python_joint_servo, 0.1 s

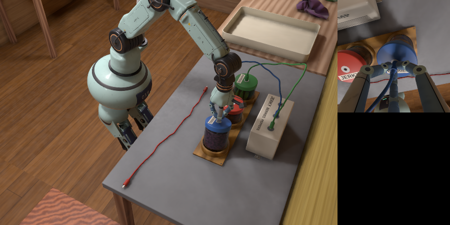R joints 15 27 88 0 57 118, 516 -148 154, 1 -4 -100, -68 -73 2, 9, tips 0 -12 146, 12 7 146, -10 6 146. Torso joints 277. Base. Camera 775 -1044 1106, -34 61 -71, 88 48 0
arm.servo_j([0.262, 0.471, 1.533, -0.001, 0.988, 2.060])
arm.gripper.move(0.009)
arm.move_thumb(0.000, -0.012, 0.146)
arm.move_index(0.012, 0.007, 0.146)
arm.move_middle(-0.010, 0.006, 0.146)
torso.move(0.277)
base.move(0.000, 0.000, 0.000)

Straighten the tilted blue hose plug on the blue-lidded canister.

arm.servo_j([0.274, 0.469, 1.508, 0.025, 1.023, 2.034])
arm.gripper.move(0.027)
arm.move_thumb(0.000, 0.014, 0.129)
arm.move_index(-0.022, -0.013, 0.118)
arm.move_middle(0.023, -0.012, 0.118)
